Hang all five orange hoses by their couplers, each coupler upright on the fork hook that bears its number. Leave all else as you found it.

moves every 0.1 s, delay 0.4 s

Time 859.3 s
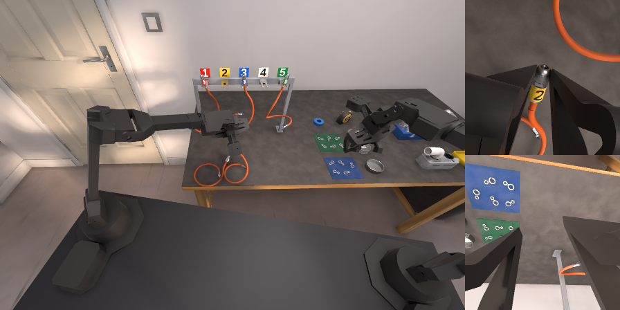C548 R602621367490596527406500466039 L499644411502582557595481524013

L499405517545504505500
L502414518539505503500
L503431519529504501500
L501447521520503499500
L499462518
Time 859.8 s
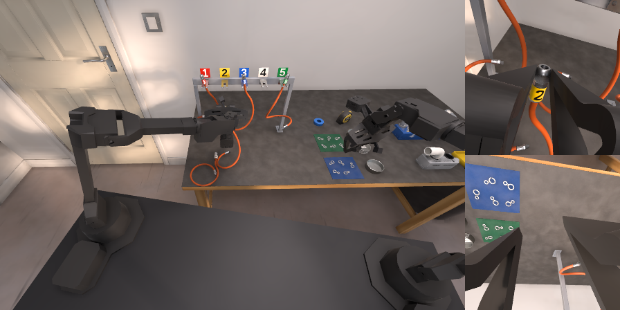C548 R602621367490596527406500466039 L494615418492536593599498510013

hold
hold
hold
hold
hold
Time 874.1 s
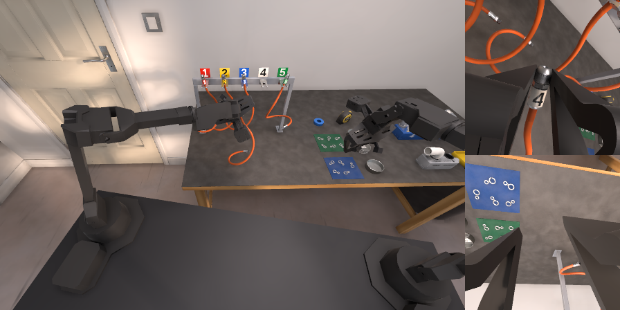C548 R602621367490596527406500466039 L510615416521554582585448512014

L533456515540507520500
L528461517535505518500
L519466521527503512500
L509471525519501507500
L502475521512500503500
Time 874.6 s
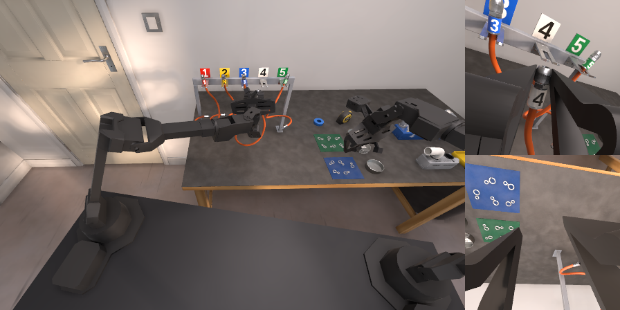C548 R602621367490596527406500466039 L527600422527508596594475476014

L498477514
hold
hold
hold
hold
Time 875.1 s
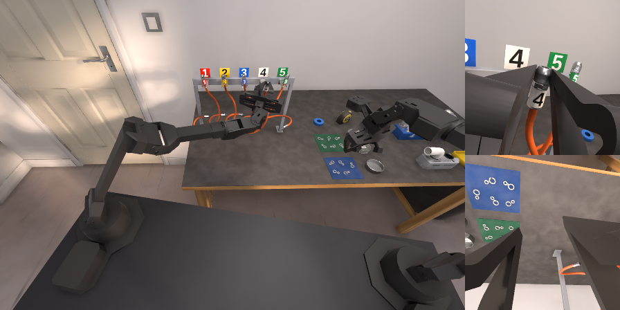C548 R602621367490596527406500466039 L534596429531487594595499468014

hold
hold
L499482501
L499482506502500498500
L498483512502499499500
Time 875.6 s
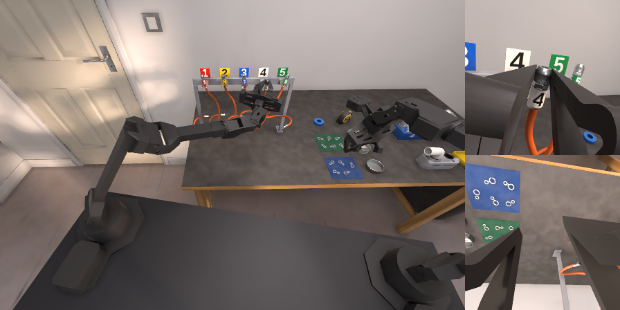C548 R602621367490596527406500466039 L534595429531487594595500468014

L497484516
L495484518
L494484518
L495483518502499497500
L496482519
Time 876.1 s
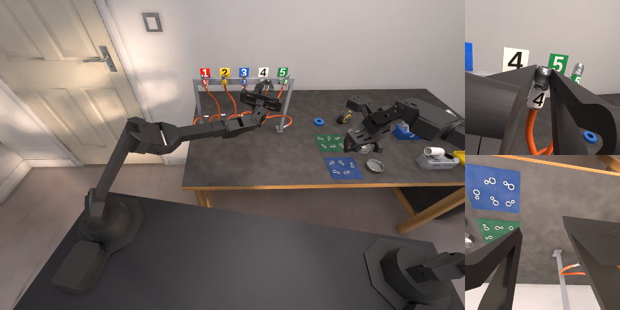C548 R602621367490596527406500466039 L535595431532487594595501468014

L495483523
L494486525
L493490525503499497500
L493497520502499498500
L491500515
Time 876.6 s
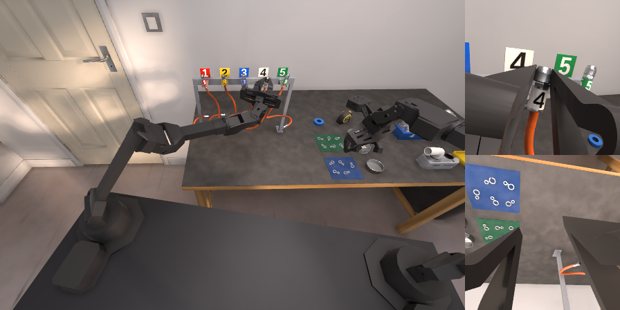C548 R602621367490596527406500466039 L535596436532487594595501468014

L489500513
L489500512
L489500511500497500500
hold
hold
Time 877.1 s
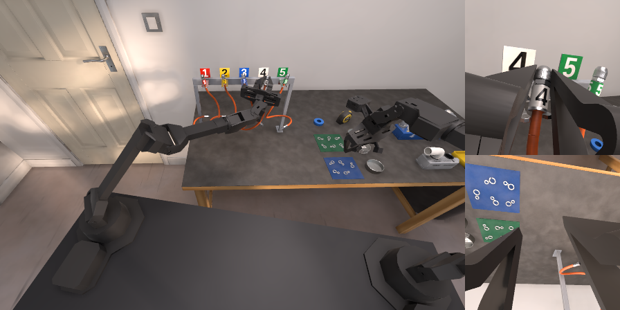C548 R602621367490596527406500466039 L536597441533486594594501467014

hold
hold
hold
hold
L494482501501499499500
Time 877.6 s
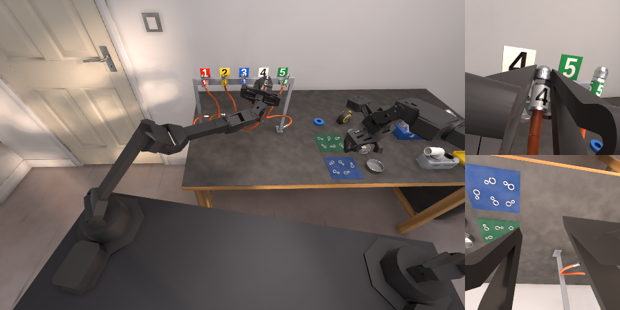C548 R602621367490596527406500466039 L536597441533485593594500467014

L498467491502500498500
L498466477502500497500
L497468464
L495471454
L495473452
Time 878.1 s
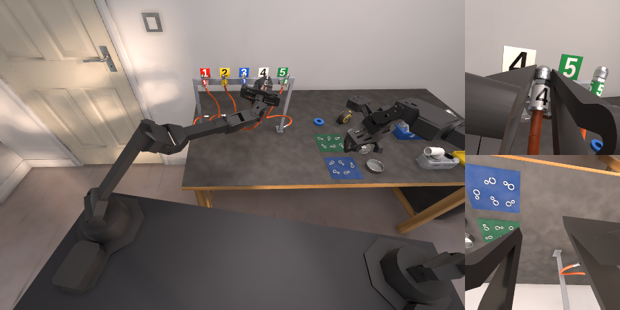C548 R602621367490596527406500466039 L536597441533485593594501467014

L495473464
hold
hold
L491469497
hold
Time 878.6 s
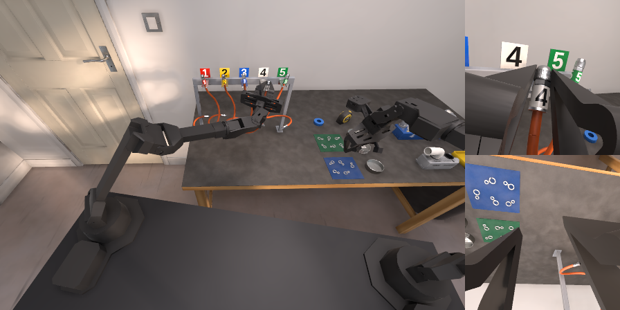C548 R602621367490596527406500466039 L536598430533487594594501467014

hold
hold
hold
hold
L492468497503500495509
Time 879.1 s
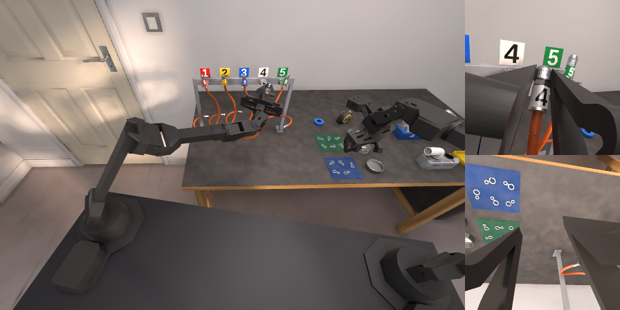C548 R602621367490596527406500466039 L536598427533487593594502467014

hold
hold
L493469498
hold
hold
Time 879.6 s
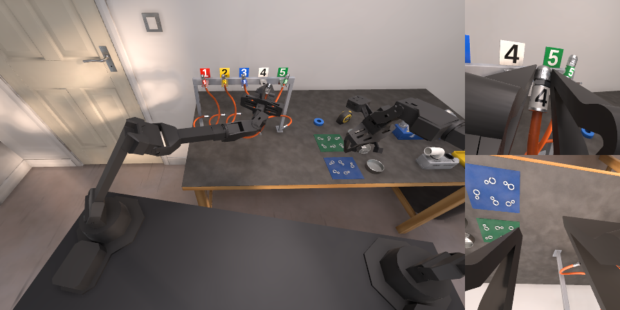C548 R602621367490596527406500466039 L536598427533487593594502467014

hold
hold
hold
hold
hold
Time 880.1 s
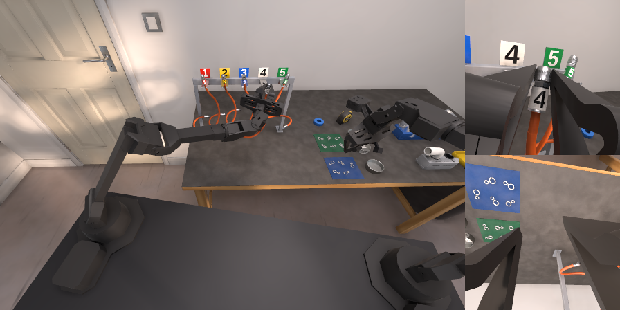C548 R602621367490596527406500466039 L536598427533487593594502467015

hold
hold
hold
L493469498503499495490
hold
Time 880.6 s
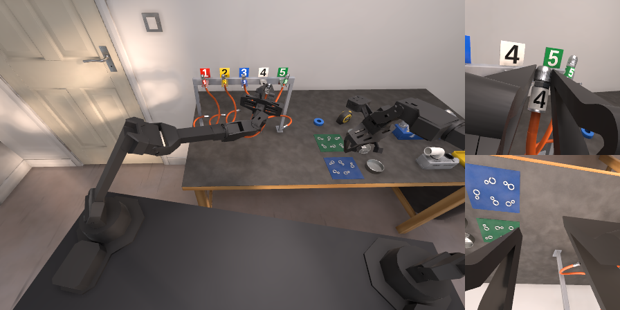C548 R602621367490596527406500466039 L536598427533487593594502467015

hold
hold
hold
hold
hold
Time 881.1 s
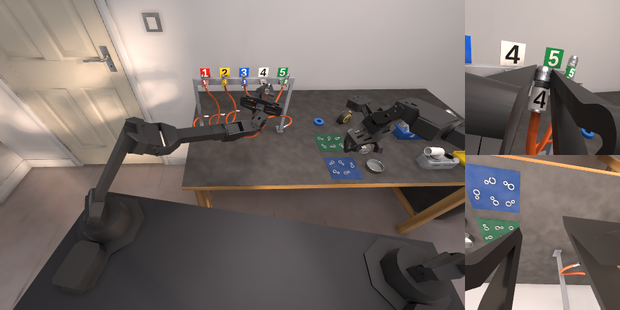C548 R602621367490596527406500466039 L535598427533487594594501467014

hold
hold
L493474505500499489500
L493478512497499482500
L492477520495499476500
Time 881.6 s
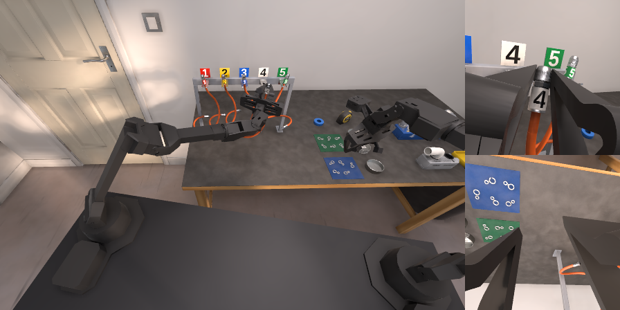C548 R602621367490596527406500466039 L535598427533487594594501467014

L492478526495498476500
L492478527497498482500
L494476524
L495478519
L496479514
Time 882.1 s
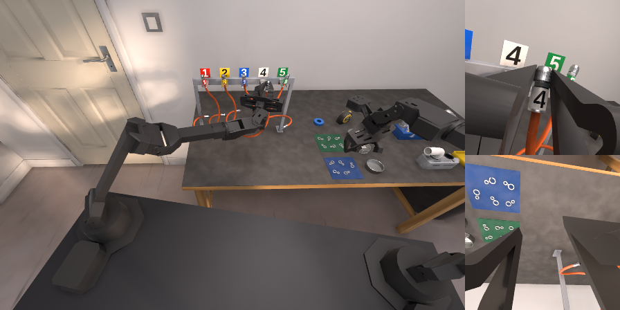C548 R602621367490596527406500466039 L535596429531487594594488467014

L496481509
hold
hold
L497481502
hold
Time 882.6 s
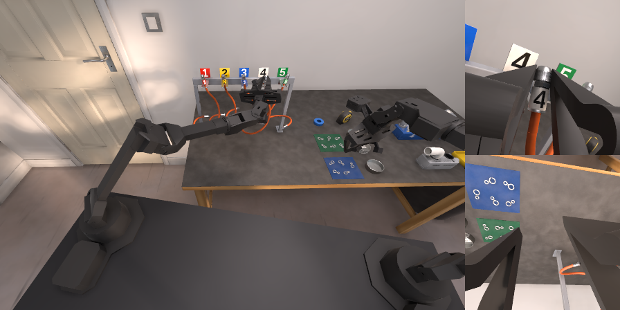C548 R602621367490596527406500466039 L534595437528487595592474470014

hold
hold
hold
hold
hold
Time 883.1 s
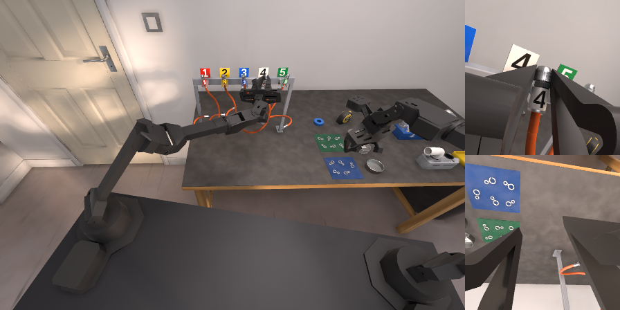C548 R602621367490596527406500466039 L534595438528487595592474469014

hold
hold
hold
hold
hold
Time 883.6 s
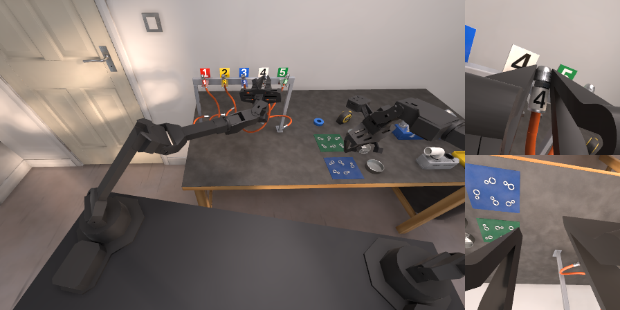C548 R602621367490596527406500466039 L534595438528487595592474469014

hold
hold
L496483506502499499500
L496485510
L496486514
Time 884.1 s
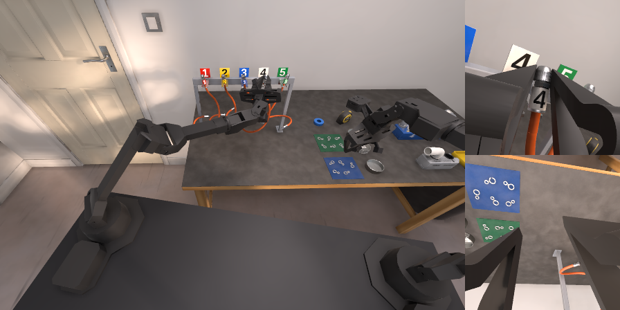C548 R602621367490596527406500466039 L534595438528487595592474469014

L495485517
L495485519
L495487519
L496487516
L495487513
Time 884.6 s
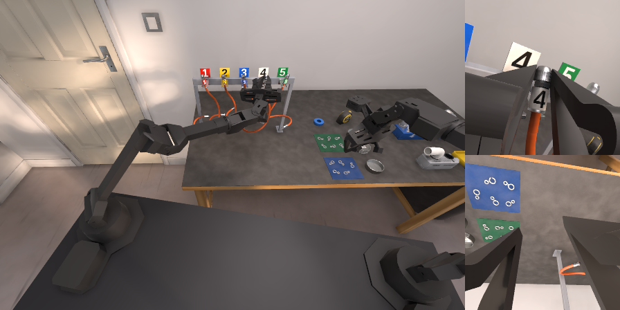C548 R602621367490596527406500466039 L534596440528488595592475470014

L496489509502500497500
L496490507502500497500
hold
hold
hold
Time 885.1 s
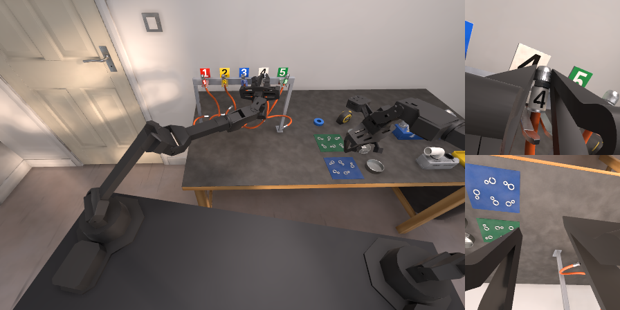C548 R602621367490596527406500466039 L534597446528487595592475470014

hold
hold
hold
hold
hold
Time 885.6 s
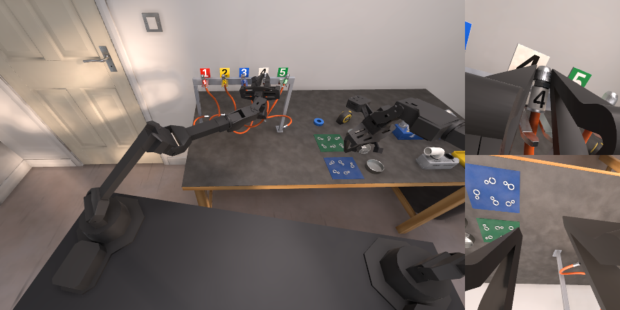C548 R602621367490596527406500466039 L534596446528486595592474469014

hold
hold
L495491506501499498526
hold
hold
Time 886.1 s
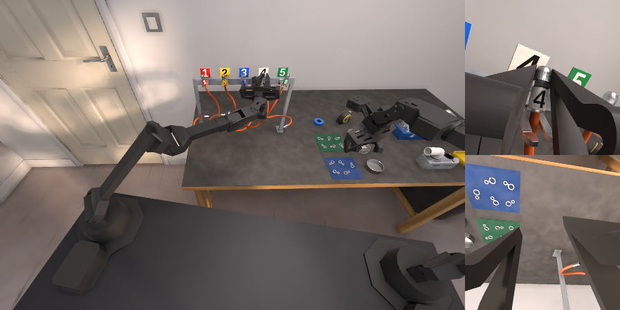C548 R602621367490596527406500466039 L534596446528486595592474469014

hold
hold
hold
hold
hold
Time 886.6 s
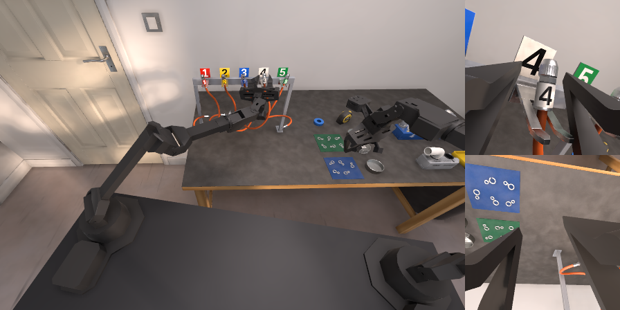C548 R602621367490596527406500466039 L534599447528488595592474470040

hold
hold
hold
hold
hold
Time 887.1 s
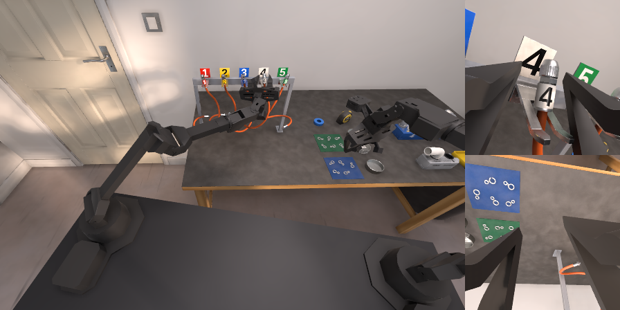C548 R602621367490596527406500466039 L534599447528488595592474470040

L497476493502500498500
L497470484502500499500
L494462471
L492450457503501497513
L489442444504501495500
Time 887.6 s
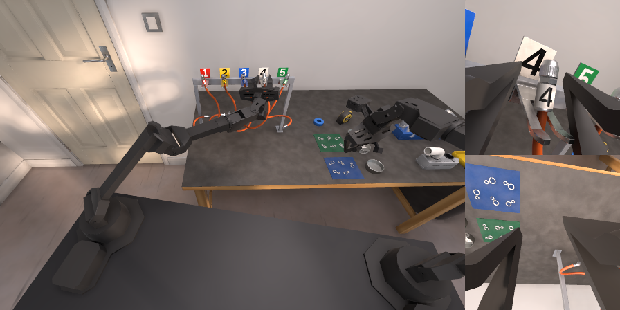C548 R602621367490596527406500466039 L534599447528488595592474470040

L487440437504501494524
L484447438
L482454443
L483460454
L485466466
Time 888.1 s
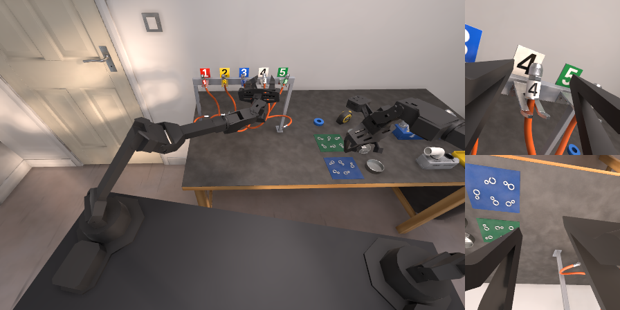C548 R602621367490596527406500466039 L532594436528489595592476470064

L488471479
hold
hold
hold
L489482489502502498500
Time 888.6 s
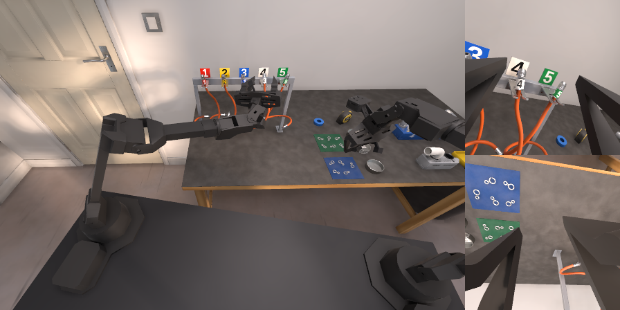C548 R602621367490596527406500466039 L529586418528488595592476470066

L482487482502503500500
L468490473502506503500
L455490465502508504500
L438492462502510506500
L426496463502510507500
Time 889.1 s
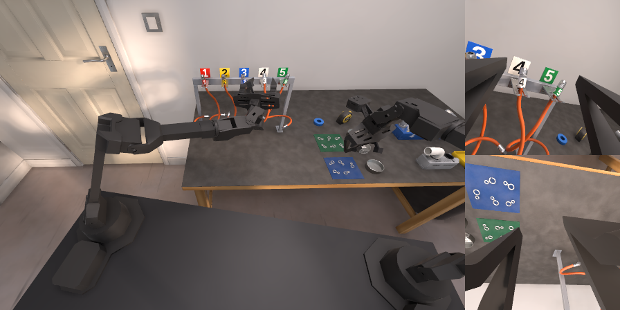C548 R602621367490596527406500466039 L527587417528489595592477470066

L419499464503511509500
L417501468503511510500
L420500475502511509500
L429499480502510508500
L443498486501508506500
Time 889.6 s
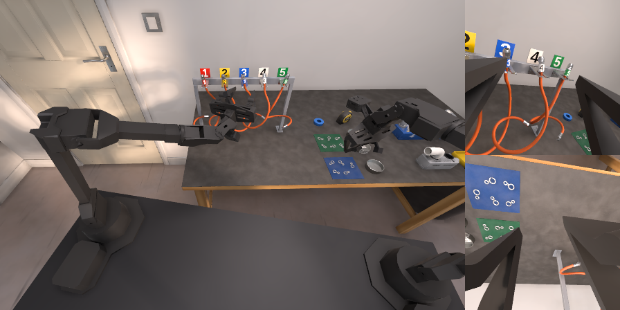C548 R602621367490596527406500466039 L509591404540493591590486459066

L457497490502505504500
L473496494
L485494496502502500500
hold
hold
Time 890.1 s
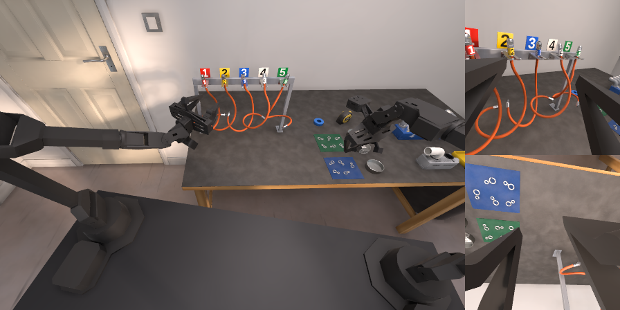C548 R602621367490596527406500466039 L482594395553498585585498447066

R490491509505497503500
R478489518508493505500
R463487528512489509500
R450485535516485512500
R440483541519483515500
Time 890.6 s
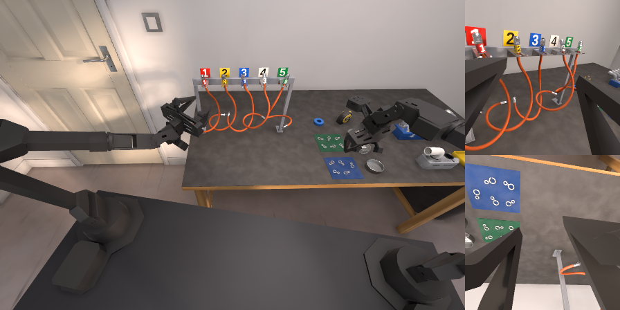C548 R602621367490596527406500466039 L477595394555499584584500445066

R433480546523483517500
R430476549525484519500
R429471549527486520500
R429465549528489521500
R429460548529493521500
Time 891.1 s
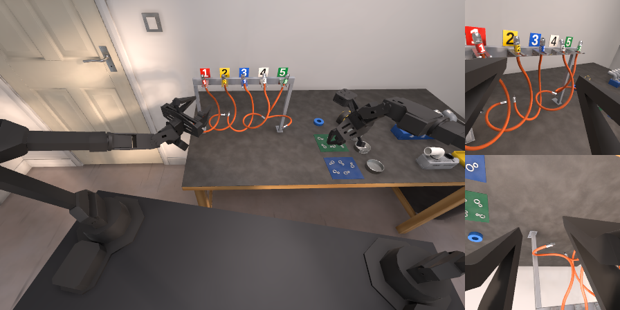C548 R587619378473589538414495450039 L477595394555499583583500445066

R430455549530497521500
R432453550532501521497
R437450552534508520500
R444447553535515521500
R451443547535521521500
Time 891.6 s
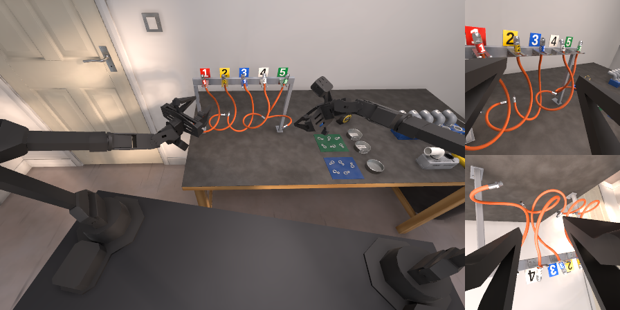C548 R563613394448566554425495434039 L477595394555499583583500445066

R459441538534524520500
R475451529528531516500
R491466523520536513500
R503484519510538509500
R509497518502535507500
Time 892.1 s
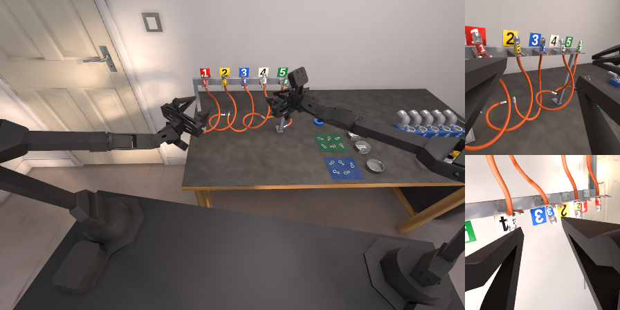C548 R537597416446517582417504445036 L477595394555499583583500445066

R512500520499526505500
R513497521499517505500
R511492517500510504500
hold
hold
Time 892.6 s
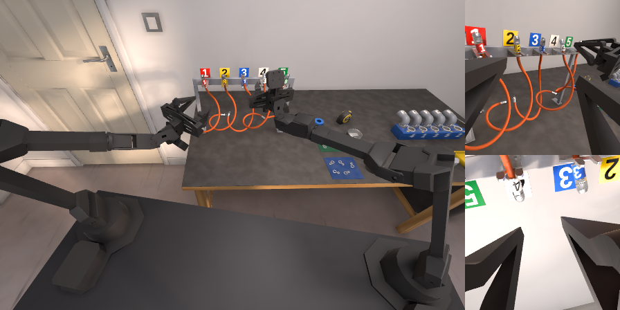C548 R533592425487495599401503488036 L477595394555499583583500445066

hold
R506484512503500501500
R508484523503500500496
R510485533
R512485536
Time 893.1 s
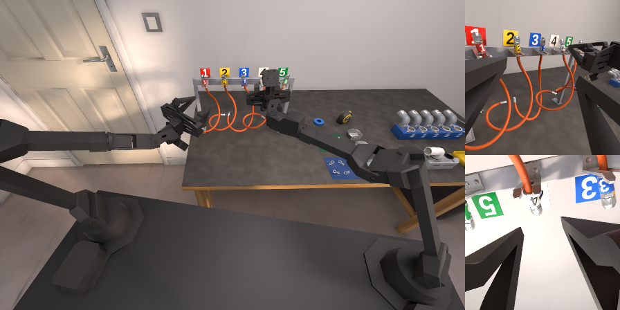C548 R535595430499498600400501499036 L477595394555499583583500445066

R510484531
R506483523502500503497
R503483515
R501483509
R502483505
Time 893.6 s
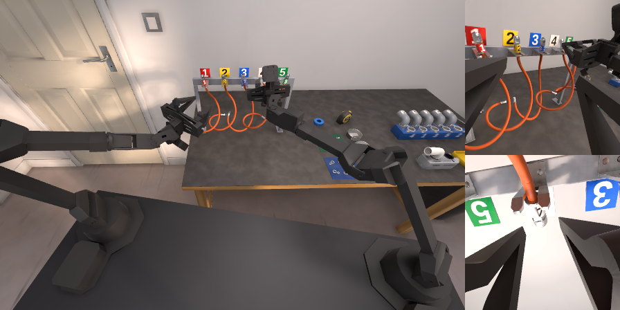C548 R537595440499498600400503499032 L477595394555499583583500445066

hold
R504482501503500502496
hold
R505482500503501501474
hold
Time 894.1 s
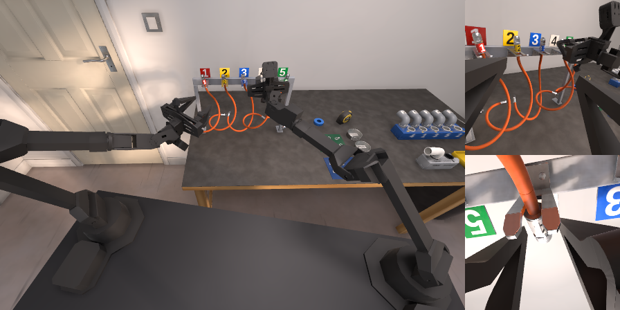C548 R537596445498499600400502498029 L477595394555499583583500445066

hold
hold
hold
hold
R505478499504498503500
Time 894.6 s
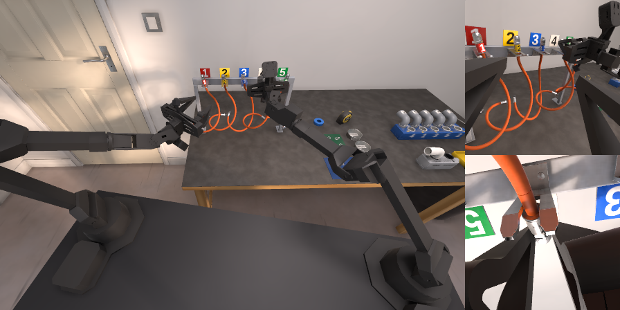C548 R536596445498499600400502498014 L477595394555499583583501445066

R506474498506495503500
R506473497507492504500
R507472496507490505500
R506472495508489505500
R506472495509488505500
R506471494510486505500
R505471494510485504500
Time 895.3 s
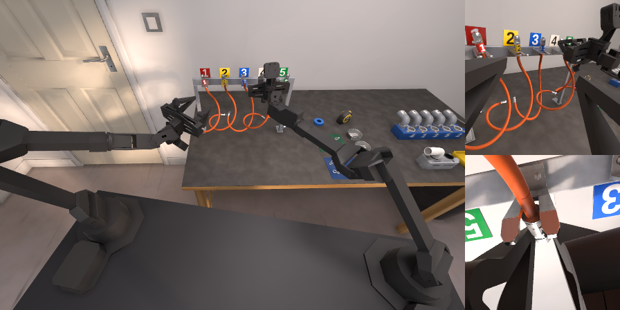C548 R536596445494497600400500494013 L477595394555500584584501445066

R505471493510485504500
R505472493510485503500
R505472493511485503500
R505473494511486502500
R503478495510487501500
